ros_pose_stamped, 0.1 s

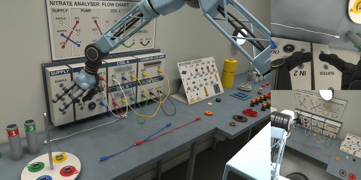R 910 205 193, 35 14 -93, -11 99 11, 16, tips 0 -21 158, 30 125 157, 0 18 160, -30 124 157. Base. Camera 13 701 652, 67 -65 -37, -68 -73 3
pose: {position: {x: 0.9095, y: 0.2049, z: 0.1926}, orientation: {x: -0.045, y: 0.980, z: 0.064, w: 0.182}}
gripper: {position: 0.0163}
thumb: {thumb_x: 0.0000, thumb_y: -0.0214, thumb_z: 0.1577}
index: {index_x: 0.0303, index_y: 0.1247, index_z: 0.1569}
middle: {middle_x: 0.0000, middle_y: 0.0182, middle_z: 0.1600}
ring: {ring_x: -0.0303, ring_y: 0.1242, ring_z: 0.1569}
base: {forward: 0.0000, left: 0.0000, turn_left: 0.000}

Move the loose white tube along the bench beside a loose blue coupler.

pose: {position: {x: 0.9147, y: 0.2301, z: 0.1415}, orientation: {x: -0.060, y: 0.976, z: 0.081, w: 0.194}}
gripper: {position: 0.0164}
thumb: {thumb_x: 0.0000, thumb_y: -0.0210, thumb_z: 0.1582}
index: {index_x: 0.0303, index_y: 0.1245, index_z: 0.1572}
middle: {middle_x: 0.0000, middle_y: 0.0181, middle_z: 0.1601}
ring: {ring_x: -0.0303, ring_y: 0.1243, ring_z: 0.1568}
base: {forward: 0.0001, left: 0.0000, turn_left: 0.000}
